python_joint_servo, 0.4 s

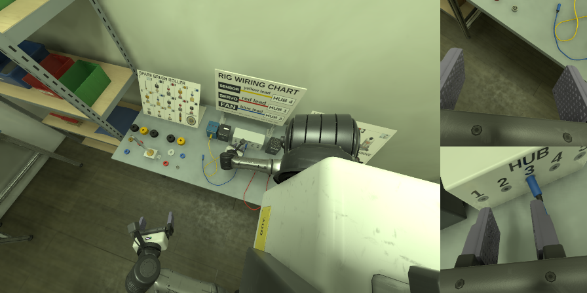R joints -23 13 -1 93 -37 -91 -64, 183 -447 101, -21 -77 -60, -96 27 0, 35. L joints -6 -6 -11 118 34 -81 130, 398 23 314, 35 -71 -62, -89 -45 1, 94. Torso joints 686. Base. Camera 177 -57 962, 12 -39 -91, -96 -29 0
right.servo_j([-0.405, 0.223, -0.016, 1.628, -0.654, -1.584, -1.113])
right.gripper.move(0.035)
left.servo_j([-0.112, -0.108, -0.191, 2.066, 0.589, -1.410, 2.263])
left.gripper.move(0.094)
torso.move(0.686)
base.move(0.000, 0.000, 0.000)

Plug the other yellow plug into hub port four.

right.servo_j([-0.169, 0.146, 0.065, 1.409, -0.644, -1.720, -1.035])
right.gripper.move(0.036)
left.servo_j([-0.112, -0.108, -0.191, 2.066, 0.590, -1.410, 2.262])
